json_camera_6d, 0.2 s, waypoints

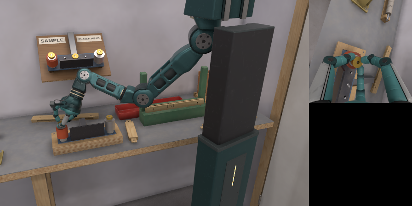R -425 82 1226, -59 65 48, -13 -66 74, 23, tips 0 -25 152, 9 5 146, -21 12 152. Base. Camera 745, 2 -91 -42
{"arm": {"position": [-0.425, 0.082, 1.226], "rotation": [-0.796, -0.371, -0.479, -0.132, -0.665, 0.735], "gripper": 0.023, "thumb": [0.000, -0.025, 0.152], "index": [0.009, 0.005, 0.146], "middle": [-0.021, 0.012, 0.152]}, "base": [0.000, 0.000, 0.000]}

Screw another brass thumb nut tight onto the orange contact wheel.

{"arm": {"position": [-0.425, 0.083, 1.226], "rotation": [-0.795, -0.379, -0.474, -0.126, -0.661, 0.739], "gripper": 0.034, "thumb": [0.000, -0.031, 0.152], "index": [0.017, 0.010, 0.148], "middle": [-0.026, 0.015, 0.152]}, "base": [0.000, 0.000, -0.001]}
